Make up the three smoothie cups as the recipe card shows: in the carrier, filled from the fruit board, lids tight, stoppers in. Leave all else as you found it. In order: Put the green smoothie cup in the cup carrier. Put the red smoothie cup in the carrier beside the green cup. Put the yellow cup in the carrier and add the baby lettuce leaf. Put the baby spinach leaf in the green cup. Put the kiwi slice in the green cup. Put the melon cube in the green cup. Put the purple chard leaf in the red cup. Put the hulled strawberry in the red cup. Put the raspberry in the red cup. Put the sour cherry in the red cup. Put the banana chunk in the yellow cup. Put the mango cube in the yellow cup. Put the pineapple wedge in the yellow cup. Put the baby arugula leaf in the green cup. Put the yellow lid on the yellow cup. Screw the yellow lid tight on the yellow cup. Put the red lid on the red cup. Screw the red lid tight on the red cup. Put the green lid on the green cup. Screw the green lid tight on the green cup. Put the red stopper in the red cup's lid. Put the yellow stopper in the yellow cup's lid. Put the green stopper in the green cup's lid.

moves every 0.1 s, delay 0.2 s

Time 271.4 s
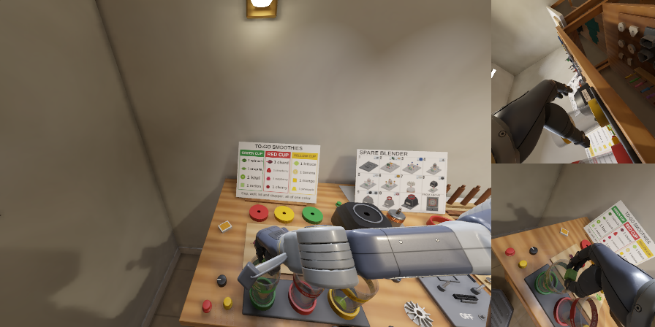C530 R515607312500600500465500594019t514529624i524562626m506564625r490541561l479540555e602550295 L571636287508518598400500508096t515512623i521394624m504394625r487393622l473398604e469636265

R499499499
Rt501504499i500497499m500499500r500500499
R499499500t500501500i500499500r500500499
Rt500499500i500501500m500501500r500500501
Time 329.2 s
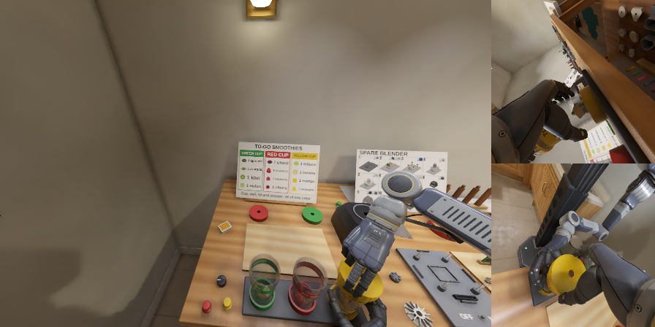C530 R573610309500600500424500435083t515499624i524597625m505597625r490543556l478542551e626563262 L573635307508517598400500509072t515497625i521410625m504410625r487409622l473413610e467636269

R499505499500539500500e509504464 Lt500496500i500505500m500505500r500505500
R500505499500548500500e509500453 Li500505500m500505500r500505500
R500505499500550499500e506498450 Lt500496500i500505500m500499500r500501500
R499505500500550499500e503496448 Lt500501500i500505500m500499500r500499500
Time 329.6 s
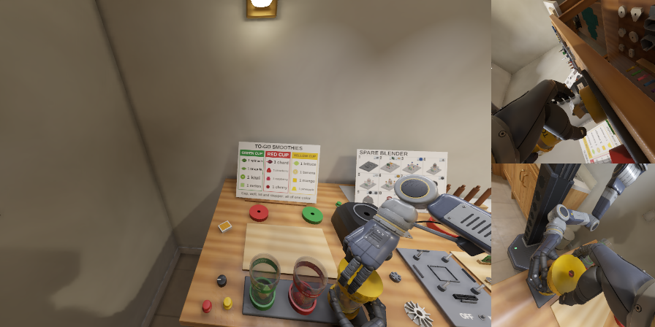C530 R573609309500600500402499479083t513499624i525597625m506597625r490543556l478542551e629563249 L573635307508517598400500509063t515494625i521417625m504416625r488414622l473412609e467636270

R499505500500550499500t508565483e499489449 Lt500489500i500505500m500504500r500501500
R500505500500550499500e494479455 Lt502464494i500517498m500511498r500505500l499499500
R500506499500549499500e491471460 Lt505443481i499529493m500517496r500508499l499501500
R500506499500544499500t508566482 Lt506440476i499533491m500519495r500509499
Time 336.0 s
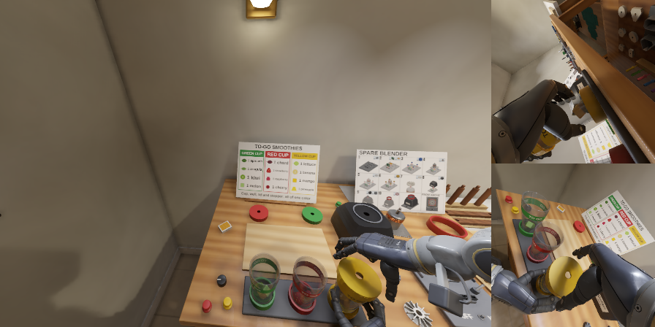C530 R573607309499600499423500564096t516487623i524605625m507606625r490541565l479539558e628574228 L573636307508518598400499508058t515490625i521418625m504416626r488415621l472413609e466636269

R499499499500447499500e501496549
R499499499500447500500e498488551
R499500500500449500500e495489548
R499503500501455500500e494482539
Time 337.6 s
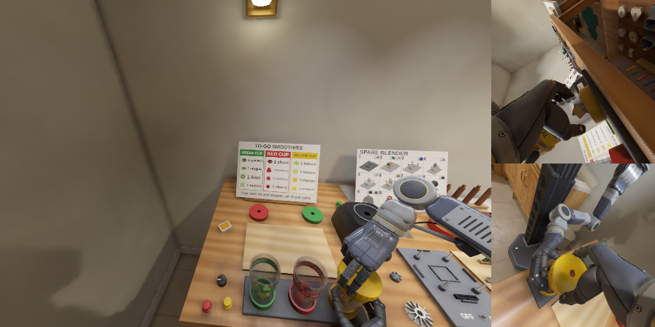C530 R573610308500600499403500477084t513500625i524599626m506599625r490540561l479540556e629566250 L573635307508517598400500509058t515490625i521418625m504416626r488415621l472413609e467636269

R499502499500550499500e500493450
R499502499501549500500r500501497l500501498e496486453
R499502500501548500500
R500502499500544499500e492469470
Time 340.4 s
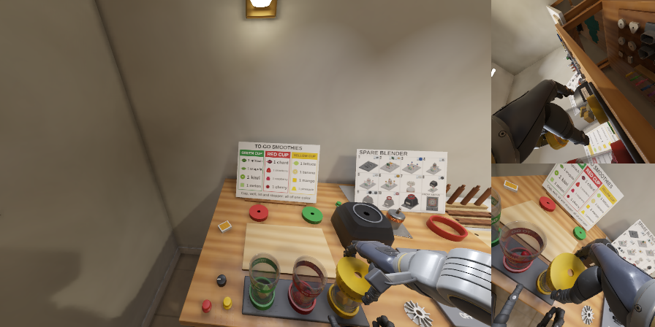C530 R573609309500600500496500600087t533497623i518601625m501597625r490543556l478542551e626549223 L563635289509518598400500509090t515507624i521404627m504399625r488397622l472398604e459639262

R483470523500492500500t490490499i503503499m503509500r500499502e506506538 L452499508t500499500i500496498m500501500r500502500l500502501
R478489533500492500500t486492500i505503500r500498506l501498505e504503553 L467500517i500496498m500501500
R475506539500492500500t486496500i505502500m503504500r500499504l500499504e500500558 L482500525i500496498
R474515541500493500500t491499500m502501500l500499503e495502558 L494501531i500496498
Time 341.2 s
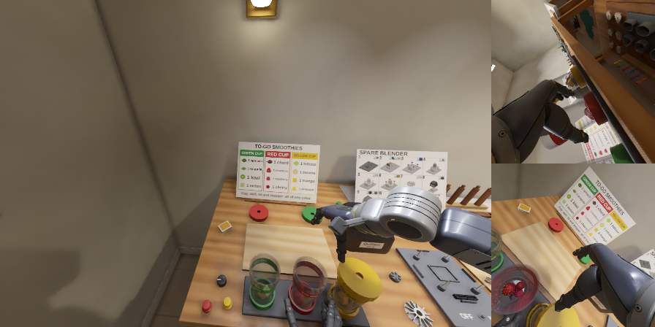C530 R557604334500600499476501597096t516488623i523606624m505606625r490540562l479538557e625553263 L543636305508518598400500508087t515505624i521405627m504401625r488401621l472402606e439639239

R473517539501494500500l500500501e481513541 Lt500501500i500497499
R474517539501493500500r500501501l500500501e478515539 Li500499499m500499500
R474517540502493500500r500501501e476515536
R474517539502494500500r500501501e472515535
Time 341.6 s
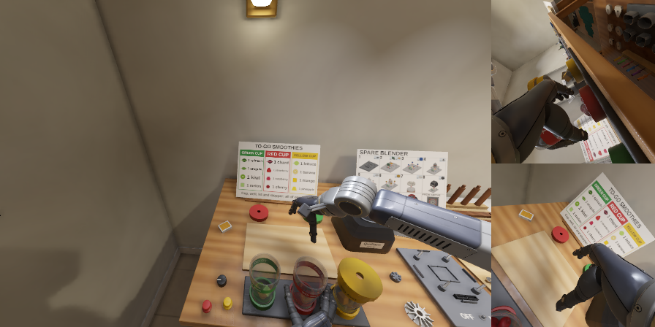C530 R545612352500600499467501594096t515488623i523606624m506606625r490539565l479539559e616558282 L543635309508517598400500508086t515504625i521402627m504402625r488401621l472402606e441639240

R474517539501494500500e471515532
R474516540501494500500e468516531 Lt500497500i500493498m500501500
R474516540501494500500e466516528 Lt501483502i501500500m500505500
R474517540501494501500e463516526 Lt501469501i500508501m500509500
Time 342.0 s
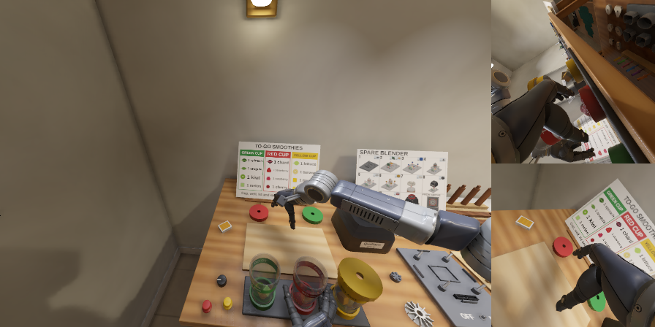C530 R534620369500600499457501590096t515488623i523606624m506606625r490540566l479539559e603564296 L543635309508518598400500508087t515505625i520405627m504402625r488401621l472402606e441639240

R474517540501494501500 Lt500504499i500496499m500499500
R475516540502494500500 Lt500515498i500494498
R478519534502494500500 Lt500520497i500491496m500494500
R486522521501495500500 Lt500509499i500498498
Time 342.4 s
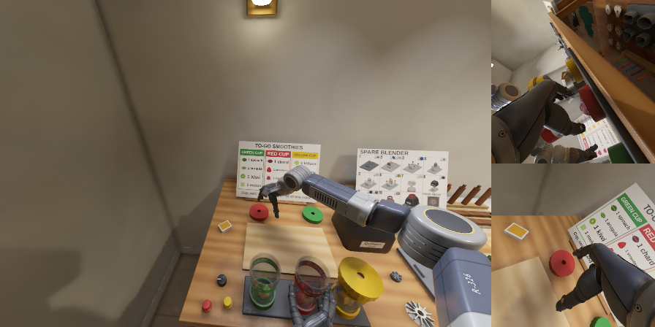C530 R522627387500600499449501586096t515488623i523606624m506606625r490540566l479539559e584571307 L543635309508518598400500508072t515493626i521407628m504406625r488401621l472402606e441639240

R495520510501496500500 Lt500502500
R500510503 Lt500498500
Lt500498500
R501499499
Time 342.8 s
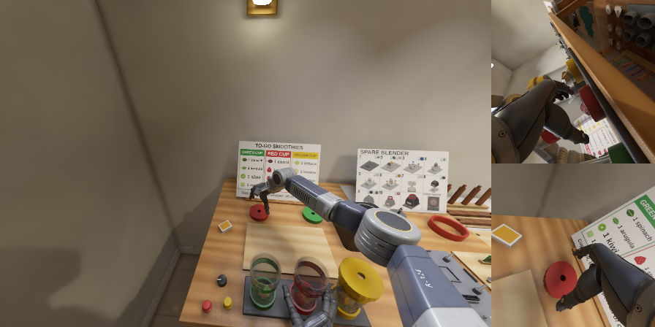C530 R517636395500600499443501582096t515488623i523606624m506606625r490540566l479539559e575577310 L544635309508518598400500508089t515506624i521402625m504402625r488401621l472402606e441639240

hold
hold
hold
L500500499
hold
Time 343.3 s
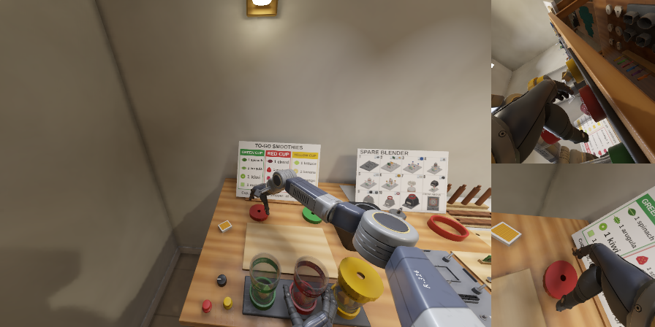C530 R517636396500600500443500582096t515488623i523606624m506606625r490540566l479539559e575577310 L543635309508518598400500508088t515505624i521402625m504402625r488401621l472402606e441639240

hold
R500512498
R500524497t500509501i501496501m500495500e496511498 L500500499
R500524498t500510501i501488501m500487500e495510498
R500517499i500488501m500487500 L500500499
R500509498t500507500i500496499m500494500
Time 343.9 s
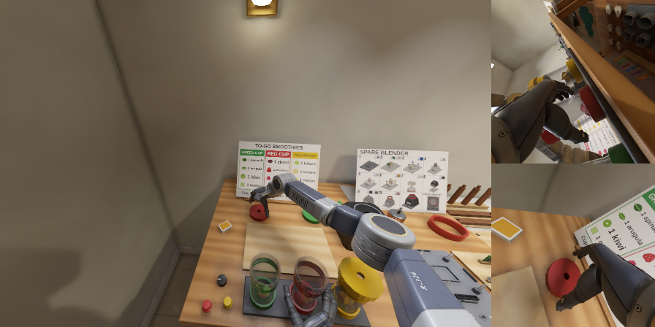C530 R517645395500600500443500582091t515495624i524600626m506601625r490540566l479539559e574581309 L544635309508517598400500508088t515505624i521402625m504402625r488401621l472402606e441639240

Rt500515502i499497501m500496501
R500503498t502540499i499484503m500483500r500500498l500501498
R500501499t504561489i498470502m500470497r500500497l501500497
R500490499500498500500t505565484i498466500m500466495l501501497
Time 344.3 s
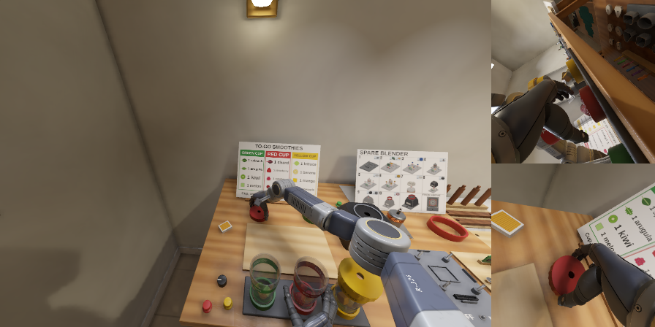C530 R517647395500600500443500582086t515497624i524598625m506598625r490540566l479539559e573582309 L544635309508517598400500508088t515505624i521402625m504402625r488401621l472402606e441639240

R500477498500494500500t505566482i497465499m500465494r500500497l501501497
R501462492500486500500r500500497
R504454484500479500500l500500498e514483499
R508457473500477500500r500500497l500500498
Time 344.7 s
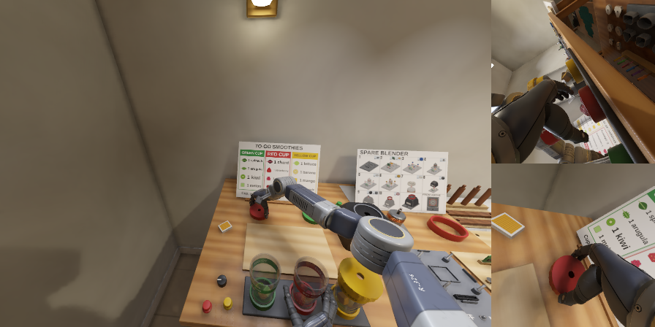C530 R517640394500600500437500578083t516499624i525597626m505598625r490540562l479540555e576579309 L544635309508518598400500508088t515505624i521402625m504402625r488401621l472402606e441639239

R511464464500477500500
R513473457499477500500r500501497l500501498
R514479453499478500500e531496485
R514481452499479500500
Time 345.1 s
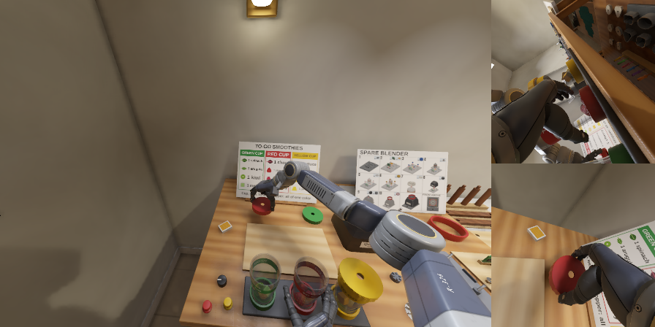C530 R521623382500600501415499552083t516499624i524597626m505598625r490540559l479540553e588575305 L544635309508517598400500508088t515505624i521402625m504402625r488401621l472402606e441639240

R514481452499480499500i497465499r499501499l500501499
R514482452499480500500
R514482452499479500500e521498484
R514482452499479500500t504565482r500501499e519497484
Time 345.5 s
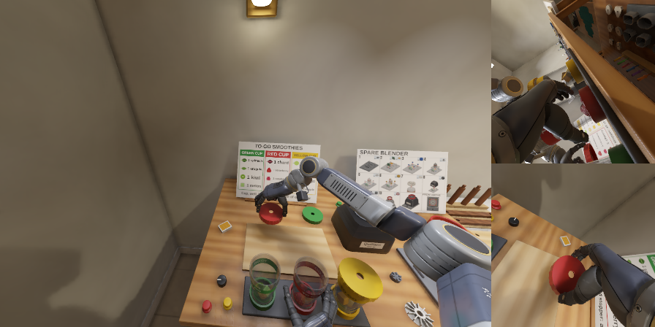C530 R528614362500600501403500523083t515499625i525597626m505598625r490541557l478541552e601575297 L544635309508517598400500508088t515505624i521402625m504402625r488401621l472402606e441639240

R514481452499479500500e517496485
R514482452499479499500
R513481452499480499500
R513481452498480500500
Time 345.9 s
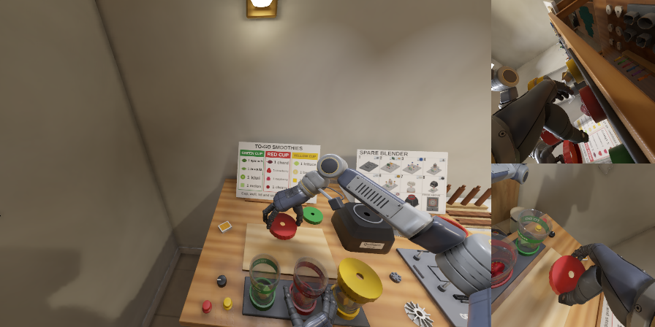C530 R534606341500600501400500491083t515499624i525597626m505598625r490542556l478542551e609573290 L544636309508518598400500508088t515505624i521402625m504402625r488401621l472402606e441639240

R514483452498479500500e511498487
R513488452499477500500e510497488
R512496456499476499500e507501491
R508510471499479499500e502508496
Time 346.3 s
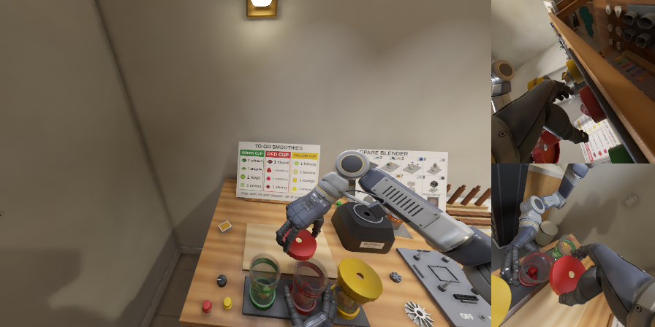C530 R541598318500600501410500455083t514499624i525597626m505598625r490542556l478542551e615573283 L544635309508517598400500508088t515505624i521402625m504402625r488401621l472402606e441639240

R503520487499484500500e499506500
R499515496499491500500e499502501
R498505499
R499500499t507565482r500501499
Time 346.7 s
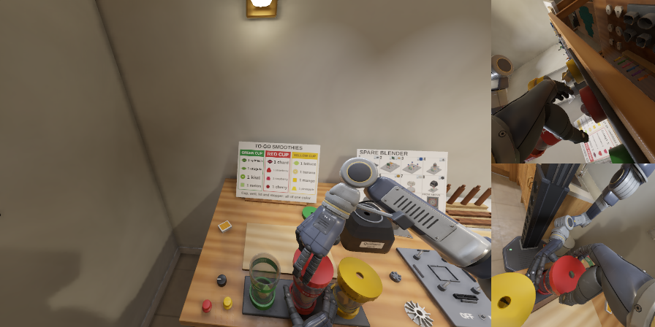C530 R544604311500600500423500436083t514499624i525597626m505598625r490542556l478542551e615575282 L544635309508518598400500508088t515505624i521402625m504402625r488401621l472402606e441639240

hold
R499500499 Lt500495500i500506500m500504500r500505500l500504502
R499507499 Lm500505500
R499514499 Lt500495500i500506500m500505500r500505500l500504502
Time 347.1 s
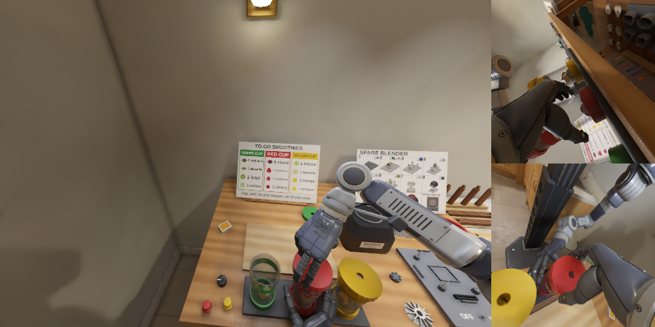C530 R544604311500600500424500435083t515499624i525597626m505598625r490543556l478542551e615575282 L544636309508517598400500508088t515505624i521402625m504402625r488401621l472402606e441639240

R499514498 Lt500495500i500506500m500505500r500505500l500504502
R499510498 Lt500495500i500507500m500505500r500505500l500504501
R499507499 Lt500495500i500506500m500505500r500505500l500505501
R499507499500504499500 Lt500495500i500506500m500505500r500505500l500504500
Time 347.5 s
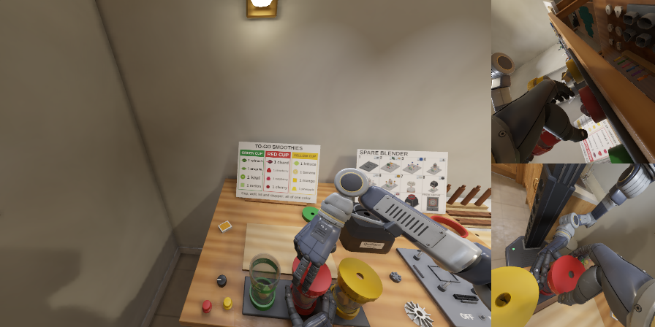C530 R544609311500600500424500435083t516499625i525597626m505597625r490543556l478542551e615578282 L544636309508517598400500508071t515497624i521412625m504409625r488409621l473410609e441639240

R499507499500521499500e511504482 Lt500495500i500506500m500505500r499505500l499497499
R499507499500539499500t505565483i497467499m500467495e520505466 Lt500495500i500505500m500505500r499505500
R500507499500548499500e521506458 Lt500501500i500501500m500505500r500505500
R500507500500550499500e519503457 Lt500501500m500505500r501500500
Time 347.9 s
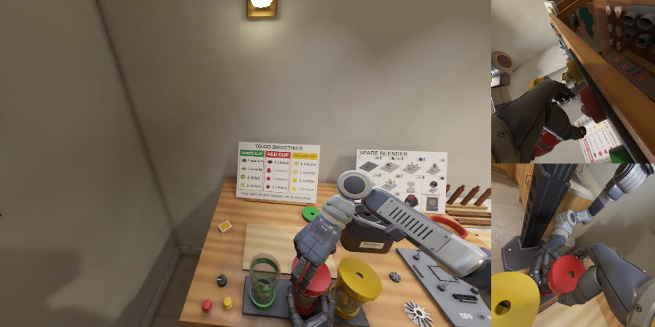C530 R544609311500600500412500453083t515499624i525597626m505597625r490543556l478542551e620579275 L544636309508517598400500509063t515493624i521417625m504415625r488414621l473413610e441640240

R500507500500550499500e516499458 Lt501476498i500512499m500505499r500503500l500498500
R500507500500549499500t505566482i497466499m500466495e513494463 Lt504452488i500524496m500511498r500505500l499500500
R500507500500548499500e510488471 Lt506437475i500534492m500517496r500509499l500501500
R500507500500546499500e507483482 Lt506440476l500503501
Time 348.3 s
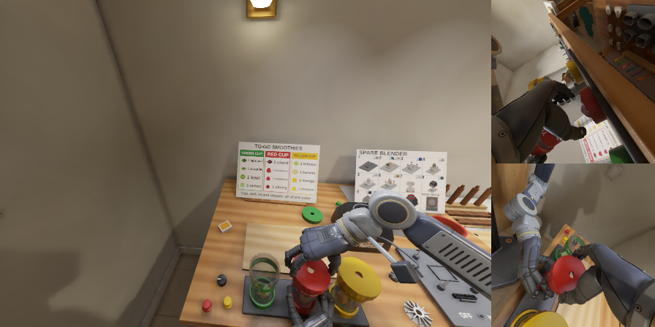C530 R544609311500600500406500534083t515499624i525597626m505598625r490543556l478542551e627578258 L544636310508517598400500508059t515491624i521418625m504416625r487415621l473411609e441639241

R501507500500544499500e502492495 Lt506440474i499536490m500521495
R501507500500544499500t505565483i496467499m501467495e496506513 Lt506440474r500510499
R501507500500544499500e492504529 Li498537490l500501500
R502507500499544499500t505566482i496466499m500466495e489493542
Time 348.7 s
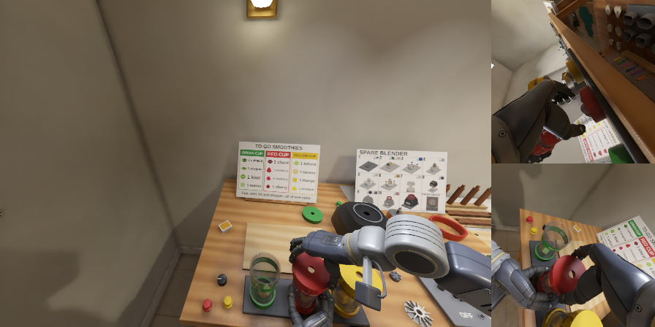C530 R544610311500600500441500580083t515499625i525597626m505598625r490543556l478542551e628575257 L544636310508517598400499509057t515489625i522418625m504416625r488415621l473413610e441640241

R502506501500539499500t503546494i497478501m500477498e485487546
R502505500500523499500t500511501i499495501m500494501e488490529
Rt499499500i500501500m500501500e496497509 Ll500502500
Rt499498500i500503500m500503500
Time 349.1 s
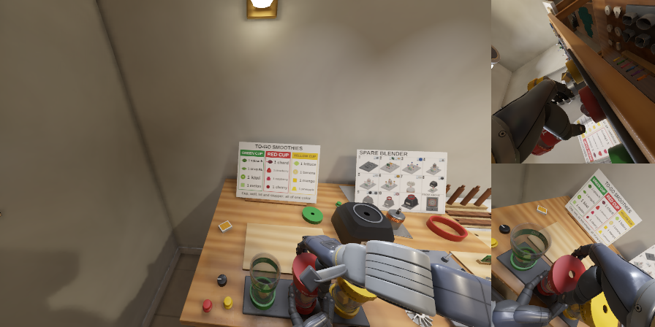C530 R543610311499600501494499600084t516499624i525597626m506598625r490543556l478542551e622570272 L544636309508518598400499509057t515489625i520418625m504416625r487415621l473413610e441639241

Rt499498500i500503500m500504500
Rt499495500i499504500m500505500r500499501l500500501
Rt500492499i498505499m500506501r500498504l501498503
Rt500494499i497504499l501497504 Ll500502500
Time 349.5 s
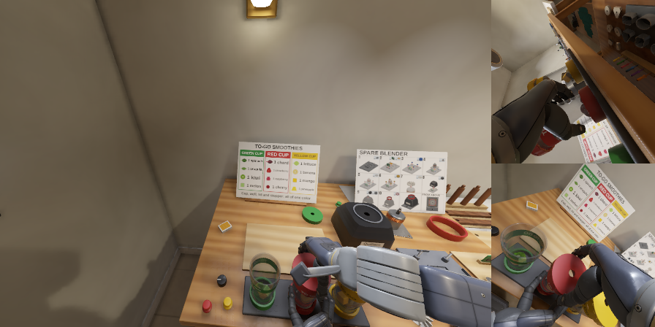C530 R544611311500600500497500600092t515495624i526602625m506601625r490543556l478542551e622570272 L544636309508518598400499508057t515490625i520418625m503417625r487415621l472414609e441639240

Ri497503499m500502500r500499506l500499503
R499496499500494500500i499500500l500499502
R499490499500477500500l500500502 Lt505439473r501510499l500502500
R499488499500464500500r500500502e516505458
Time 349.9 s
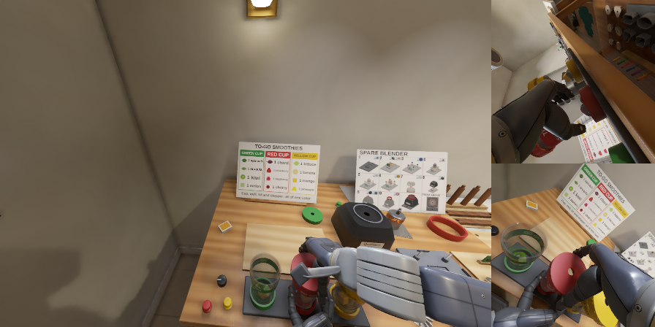C530 R544611310500600500496500600096t515488623i523607624m506606625r490541561l478540555e623570271 L544636309508517598400499508057t516490625i519418625m503417625r487416621l472415609e441639240

R499492499500459501500r500500502l500500502e513488457
R499497499500458501500r500500502e509492467 Ll500503501
R499499500500457501500r500500502l500500502
R499499500500456501500
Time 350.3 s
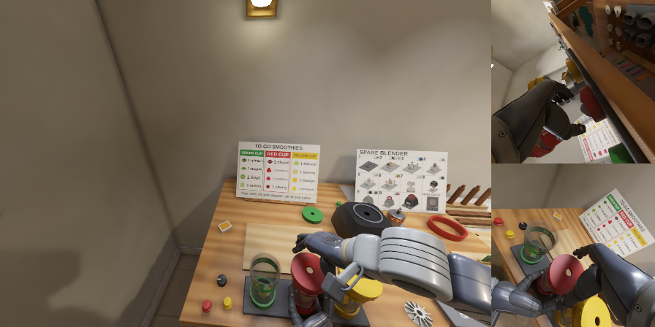C530 R544607311501600499446501584096t515488623i523606624m506606625r490541564l478539557e628569255 L544636309508517598400499508057t516490625i519418625m503417625r487416621l472415609e441640240

R499499501500454500500r500499501l501500502e495518516
R499500500500451500500 Lt504439473m502520495l500501500
R499499499500448500500
R498499499501447500500e483504542
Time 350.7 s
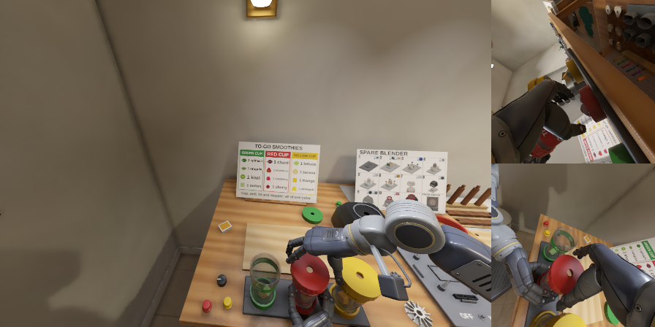C530 R544607311500600499402500521096t515488623i523606624m506606625r490540566l479539560e625577261 L544636309508517598400499508057t516490625i519418625m503417625r487416621l472416610e441639240

R498502499501450500500
R499506499500458500500e481499535
R499508499500469500500t500507501i500492501m500492500e485498525
R499508499500482499500t500511501i500488501m500487500
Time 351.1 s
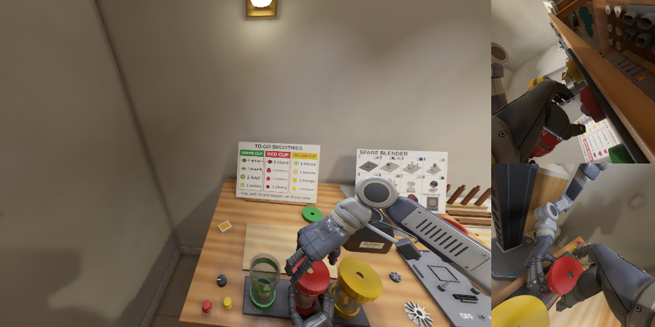C530 R544608311500600500410500456096t515488623i523606624m506606625r490540566l479539560e618578278 L544635309508517598400500508057t516490625i519418625m504417625r487416621l472415609e441639240

R500507499500492499500t500508501i500488501m500487500
R500504499i500501500m500500501
Rt500523502i500490502m500490501r500500499l500500499
Rt502549497i499477502m500478499r500500497l500500497
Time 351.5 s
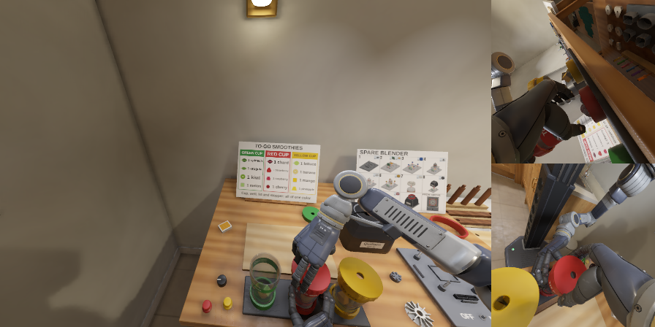C530 R544610310500600499424499435088t515494624i523597625m506598625r490540566l479539560e615578281 L544635309508518598400499508057t515490625i520418625m504417625r487415621l472415609e441639240

R499501500501510500500t504567485i498464499m500465494
R499501500501529500500m500465494r500500497l501500497
R499501499500544500500t505565484i497464498m499464494r500500497l501501497e521505462
R500502499500550500500r500500497
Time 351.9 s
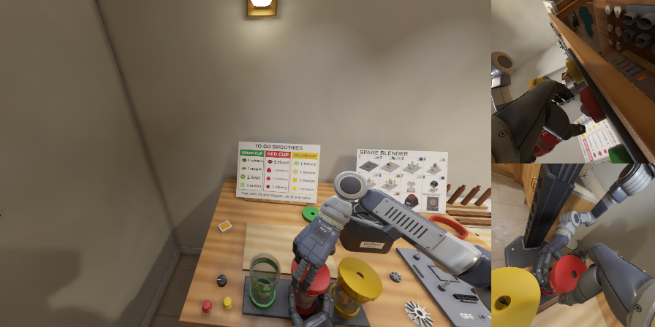C530 R544610310500600500413500451084t514499625i525597626m506599625r490540563l479539557e618580277 L544635309508518598400500509057t515490625i520418625m504417625r487416621l472415609e441639240

R499502499501551499500r500500497l500500498
R499501500501550499500t506564484r500500497l500500498e515494461
R500502500501549500500 Lt504439473i501536490l499503501
R500502500500548500500
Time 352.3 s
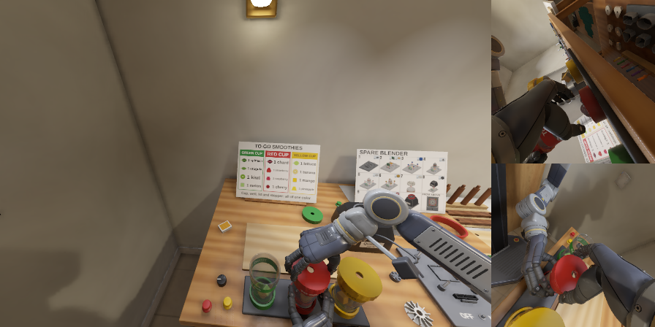C530 R543611311500600499403500523083t515500625i525597625m506599625r491540560l479540554e626579260 L544635309508518598400499509057t515490625i520419625m504417625r487416621l472415609e441639240

R500502499500546499500r499501498l500501498
R500502499500545499500e499496504
R500502499500544499500e493505521
R501501500500544499500r500502499l500501499
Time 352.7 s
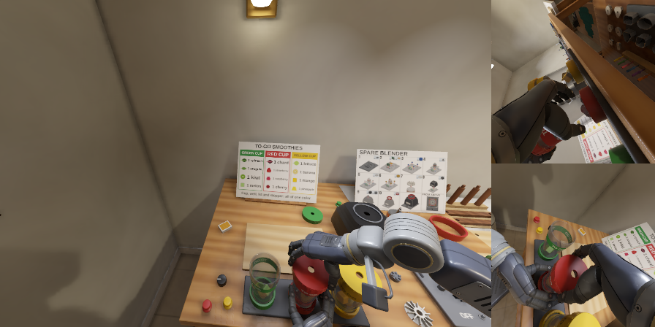C530 R543611311500600500433500574083t516500625i525597625m506599625r490540558l479540552e628575255 L544635309509518598400500509057t515490625i522419625m505417625r487415621l473414610e441639241

R501501500500544499500t503562486i497465499m500465494r500501500
R501501499500533499500t500531499i498483501m500483499
R500500499500516499500t499500500i500501500m500500501r500499500l500499501
Rt500499500i500502500m500502500r500499500
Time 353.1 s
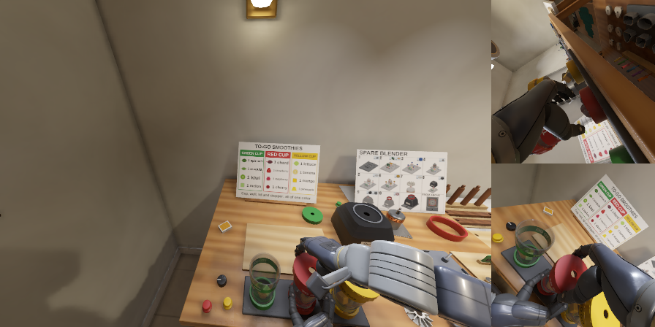C530 R543611311499600500489500599084t517499625i525597625m506599625r490542557l478542551e622573271 L544636309509517598400499509057t514490625i522419625m505417625r487415621l473414609e441639240

Rt500498500i500503500m500503500
Rt500498500i500503500m499503500
Rt499493499i499505499m499505500r500499502l501500502
Rt498493499i499505499m500504500r500499504l501499504
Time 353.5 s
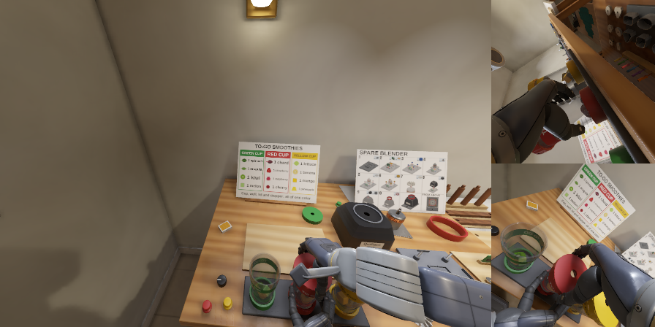C530 R544611311500600500497500600091t517496625i525602625m506602625r490541557l478541552e621572273 L544636309509517598400499509057t514490625i522419625m505417625r488415621l473414609e441639240

R499497499500495500500t499494499l501499503 Lt506439473r500510499l499503500
R499490499500479500500i499500500r500501505l501498503
R499487498500465500500t500499500r500501504l501499503e516502458
R499491498500459500500e516488456
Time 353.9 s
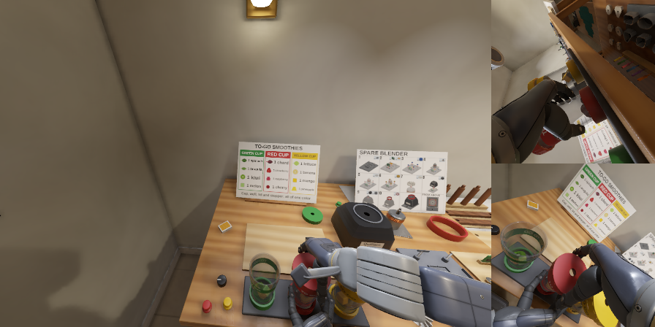C530 R544610310500600499490501599096t516489623i524607624m506606625r490540561l479540555e624573267 L544636309508517598400500508057t514490625i522419625m505417625r487415621l473414609e441639240

R499496499500458501500r500500502l500500502e509488466 Lt506439473l499504501
R499499500500457501500r500500502e503507483
R499500500500456501500l500500501
R499499500500455501500l500500501
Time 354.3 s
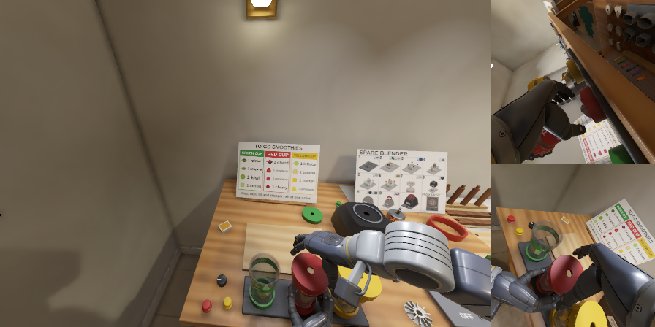C530 R544607311501600499434501575096t516488623i524606624m506606625r490540565l479539558e628571254 L544636309508517598400500508057t515490625i522419625m505417625r487415621l473415609e441640240

R499499500500451500500e490514528
R498500499500448500500
R498499499500447500500e483505542
R499501499500450500500
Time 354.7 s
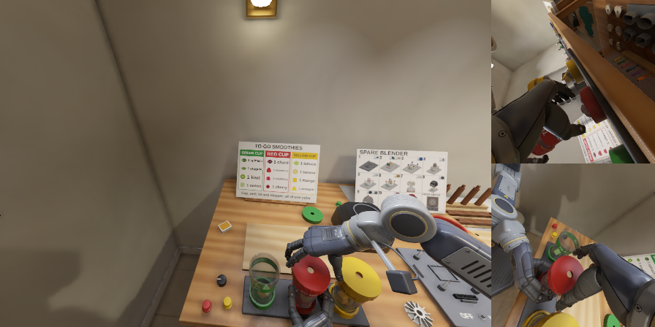C530 R544607311500600499401500513096t516488623i524606624m506606625r490540566l479539559e624578265 L544635309508517598400500508057t515490625i522419625m505417625r487416621l473415609e441639240

R499505499501457500500e481499535
R499508499501468500500t499508501i500491501m500493500e485499525
R499509499500481499500t499513501m500488500e491499515
R499507499500491499500t500508501i500492501m500488500
